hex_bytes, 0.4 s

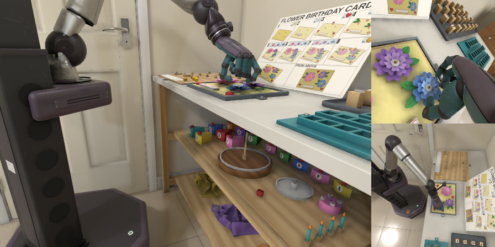R 157 86 641, 0 100 0, 78 0 -62, 27, tips 16 18 107, 16 77 108, 6 43 74, -10 40 66, -22 39 59. Base. Camera 901, 0 31 95, 100 0 0

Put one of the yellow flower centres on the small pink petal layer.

7FF7FF691800800800B65800800800800800800800800800800800800800800800800800800
